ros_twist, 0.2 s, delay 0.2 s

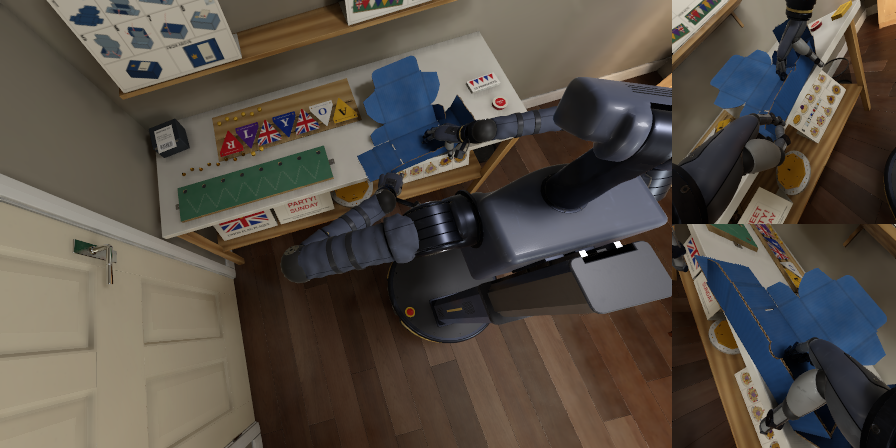R 469 -29 763, 4 2 -100, 79 61 5, 96, tips 15 -13 123, 21 106 124, 4 109 125, -12 107 122, -28 104 103. L 328 193 796, 8 -5 -100, -85 51 -10, 0, tips 32 -78 94, 29 -110 121, 6 -40 64, -10 -37 58, -22 -38 54. Base. Camera -86 407 1806, 33 2 -94, -24 -97 -10

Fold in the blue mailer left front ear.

right_twist: {linear: {x: 0.000, y: 0.000, z: 0.000}, angular: {x: 0.00, y: 0.00, z: 0.00}}
right_gripper: {position: 0.096}
right_thumb: {thumb_x: 0.000, thumb_y: 0.000, thumb_z: 0.000}
right_index: {index_x: 0.000, index_y: 0.000, index_z: 0.000}
right_middle: {middle_x: 0.000, middle_y: -0.005, middle_z: 0.000}
right_ring: {ring_x: 0.000, ring_y: 0.000, ring_z: 0.000}
right_little: {little_x: 0.000, little_y: 0.000, little_z: 0.000}
left_twist: {linear: {x: 0.006, y: 0.005, z: -0.009}, angular: {x: 0.00, y: 0.00, z: 0.00}}
left_gripper: {position: 0.000}
left_thumb: {thumb_x: 0.000, thumb_y: 0.000, thumb_z: 0.000}
left_index: {index_x: 0.000, index_y: 0.000, index_z: 0.000}
left_middle: {middle_x: 0.000, middle_y: 0.000, middle_z: 0.000}
left_ring: {ring_x: 0.000, ring_y: 0.000, ring_z: 0.000}
left_little: {little_x: 0.000, little_y: 0.000, little_z: 0.000}
cmd_vel: {linear: {x: 0.000, y: 0.000}, angular: {z: 0.00}}
